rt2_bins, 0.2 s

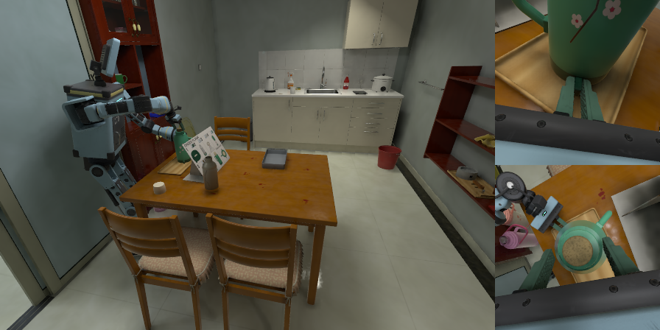R 481 57 1024, 25 34 -91, 80 -59 0, 72. L 479 131 774, 4 -88 -47, -100 -5 0, 11. Base. Camera 728 -1796 1564, 13 89 -44, 99 -16 -3

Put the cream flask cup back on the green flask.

0 122 118 144 128 128 127 88 128 128 128 128 128 128 255 128 128 128
